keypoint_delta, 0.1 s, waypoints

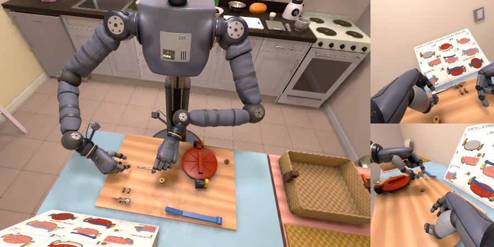R -221 716 361, 54 76 35, 54 0 -84, 18, tips 15 24 125, 15 69 126, 6 43 74, -10 40 66, -22 39 59. L -84 649 303, -40 84 -37, 7 43 90, 4, tips 15 -34 123, 16 -61 125, 7 -45 63, -10 -42 56, -22 -41 51. Camera 770, 4 77 63, 100 -5 0

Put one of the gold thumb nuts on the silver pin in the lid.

R537492479501500497496500504t500501499i500500500m500500500r500500500l500500499 L559496540497492482498494491t507463480i507537479m500500500r500501501l501501501
